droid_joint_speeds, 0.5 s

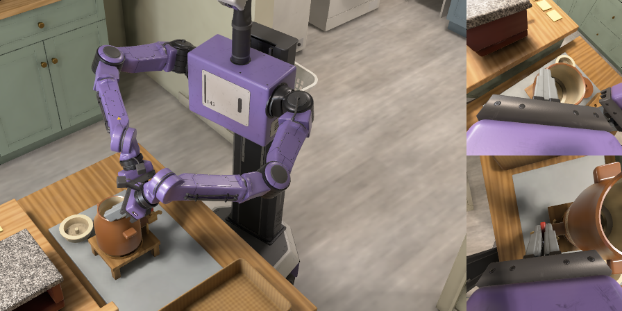R joints 109 20 69 82 107 59 -40, 564 47 166, 12 49 -86, 97 -24 0, 9. L joints 76 22 127 63 63 76 -48, 711 50 240, 42 -66 -63, -85 -53 0, 0. Torso joints 702. Base. Camera 1444 995 1498, -60 -44 -66, -60 80 2

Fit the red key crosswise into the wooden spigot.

[-0.04, -0.01, -0.01, 0.00, -0.02, -0.04, 0.01, 1.00, 0.00, 0.00, 0.00, -0.01, 0.00, 0.00, -0.01, 1.00, 0.000, 0.000, 0.000, 0.000]
